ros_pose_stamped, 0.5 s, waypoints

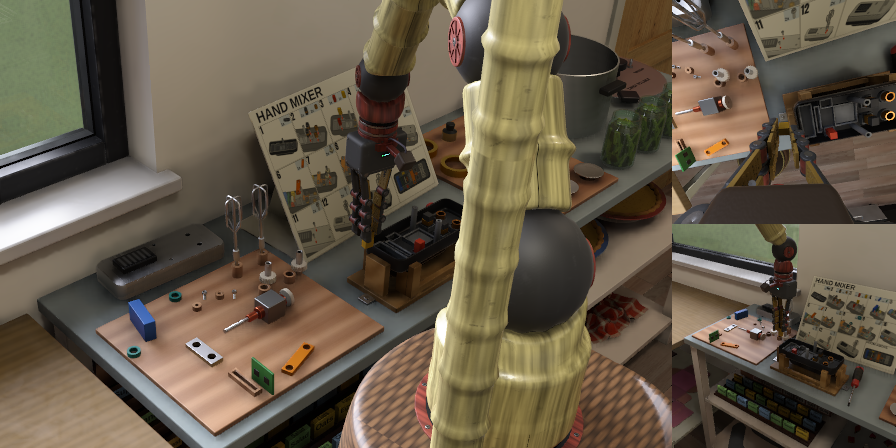R 521 -385 152, 0 2 -100, -24 -97 -2, 17. Base. Camera -300 695 1038, 53 -64 -55, -75 -66 5
pose: {position: {x: 0.5214, y: -0.3849, z: 0.1519}, orientation: {x: -0.993, y: 0.122, z: 0.001, w: 0.008}}
gripper: {position: 0.0170}
base: {forward: 0.0000, left: 0.0000, turn_left: 0.000}

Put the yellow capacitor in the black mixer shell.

pose: {position: {x: 0.5303, y: -0.4750, z: 0.1446}, orientation: {x: -0.999, y: 0.041, z: -0.004, w: 0.002}}
gripper: {position: 0.0101}
base: {forward: 0.0001, left: -0.0001, turn_left: 0.000}
